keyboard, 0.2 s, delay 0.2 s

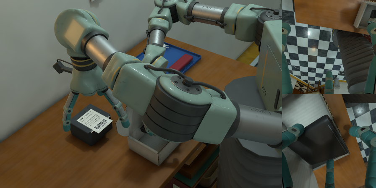R 13 855 838, 12 99 -9, -12 -8 -99, 95, tips 0 -59 147, 43 25 147, -48 31 147. L -159 583 627, 0 100 0, 0 0 100, 142, tips 0 82 147, 71 -41 147, -71 -41 147. Base. Camera 963, -6 65 76, 100 9 0

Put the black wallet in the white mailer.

R> d1 w1 x14 thumb 0 -2 0 index 3 3 0 middle -3 1 0 L> d1 w1
